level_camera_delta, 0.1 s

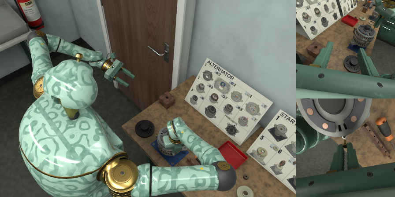R 96 1125 543, 2 100 1, 98 -2 20, 8. L -128 1012 890, 83 37 -43, -46 1 -89, 54. Base. Camera 1283, -2 80 60, 100 3 0

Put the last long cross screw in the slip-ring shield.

R499503508500500500492 L500500500
